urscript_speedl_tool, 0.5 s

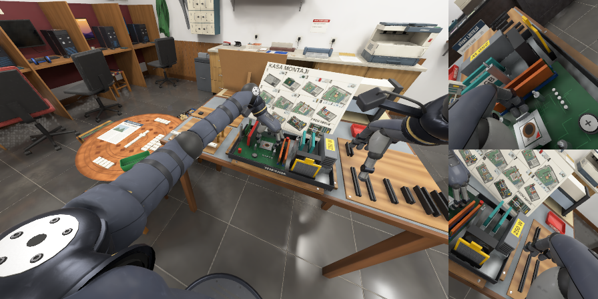R 332 266 254, 0 100 0, 44 0 90, 96, tips 15 -12 123, 21 106 124, 4 106 125, -13 107 122, -28 104 102. L 187 422 499, 0 100 0, -91 0 42, 56, tips 15 -12 125, 23 -82 126, 6 -83 125, -10 -40 66, -21 -39 59. Base. Camera 1262, 0 68 73, 100 0 0

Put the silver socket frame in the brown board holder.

speedl(in_tool([0.000, 0.000, 0.000, 0.00, 0.00, 0.00]), a=5) # right
rq_move(0) # right
set_thumb([0.000, 0.000, 0.000]) # right
set_index([0.000, 0.000, 0.000]) # right
set_middle([0.000, 0.000, 0.000]) # right
set_ring([0.000, 0.000, 0.000]) # right
set_little([0.000, 0.000, 0.000]) # right
speedl(in_tool([0.000, 0.000, 0.003, 0.00, 0.00, 0.00]), a=5) # left
rq_move(134) # left
set_thumb([0.000, -0.007, 0.000]) # left
set_index([-0.001, 0.010, 0.000]) # left
set_middle([0.000, 0.010, 0.000]) # left
set_ring([0.000, 0.000, 0.000]) # left
set_little([0.000, 0.000, 0.000]) # left
set_base([0.000, 0.000, 0.000])
